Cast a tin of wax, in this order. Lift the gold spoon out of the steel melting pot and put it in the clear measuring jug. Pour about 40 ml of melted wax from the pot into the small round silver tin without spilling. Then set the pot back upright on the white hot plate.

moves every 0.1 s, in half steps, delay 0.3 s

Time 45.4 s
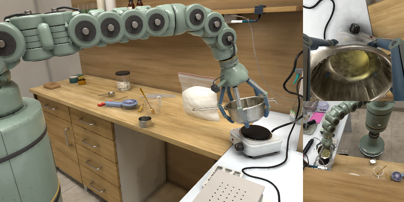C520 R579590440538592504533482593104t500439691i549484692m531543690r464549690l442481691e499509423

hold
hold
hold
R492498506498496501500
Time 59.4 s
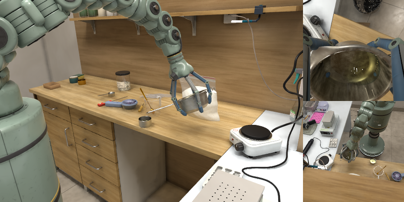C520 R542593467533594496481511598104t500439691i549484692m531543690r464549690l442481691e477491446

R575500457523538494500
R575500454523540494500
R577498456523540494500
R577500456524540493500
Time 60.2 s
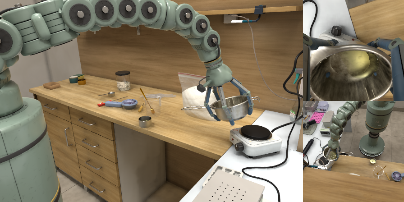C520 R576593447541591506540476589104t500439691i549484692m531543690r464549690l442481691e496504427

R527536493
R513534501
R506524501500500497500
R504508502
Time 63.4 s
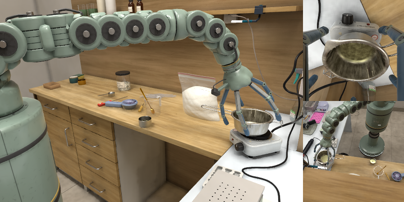C520 R584589442544589508549469581173t500408692i589471692m555575692r445575692l411471692e500509422

R476474497501500494500e475440486
R473474497501500494500e473448490
R475472496502500496500e474454491
R466472497503500493500e461448496
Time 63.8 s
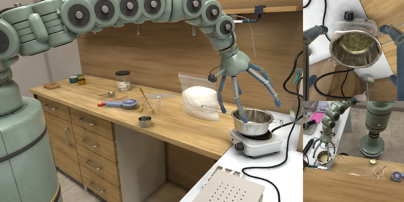C520 R580578441547588508548467581174t500407692i589471692m555575692r445575692l411471692e495496420

R453474499503500490500e446446504
R451478493502500489500
R463484492501500492500
R476490497501500494500
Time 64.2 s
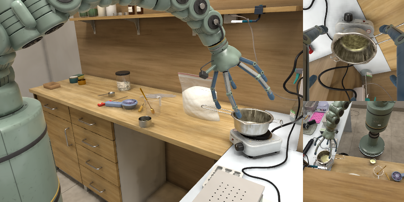C520 R572572440553584510545462581174t500407692i589471692m555575692r445575692l411471692e486484419

R487496499
hold
R500502500
hold
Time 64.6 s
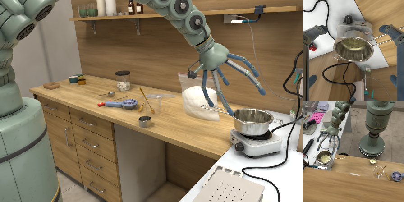C520 R568570440557581511543459580174t500407692i589471692m555575692r445575692l411471692e479478421

hold
hold
hold
hold
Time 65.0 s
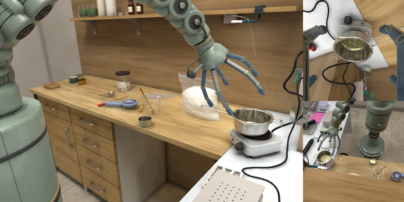C520 R568570440557582510544459580174t500407692i589471692m555575692r445575692l411471692e479478421

hold
hold
hold
hold
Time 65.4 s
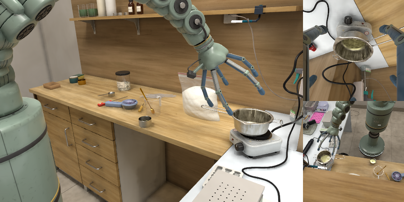C520 R568570440557582510544459580174t500407692i589471692m555575692r445575692l411471692e479478421

hold
hold
hold
hold
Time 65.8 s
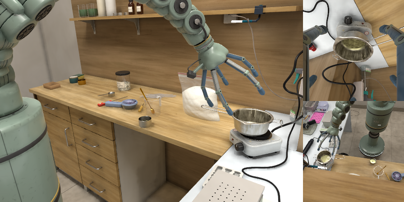C520 R568570440557582510544459580174t500407692i589471692m555575692r445575692l411471692e479478421

hold
hold
hold
hold
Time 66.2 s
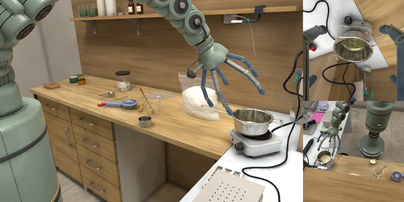C520 R568570440557582510544459580174t500407692i589471692m555575692r445575692l411471692e479478421

done
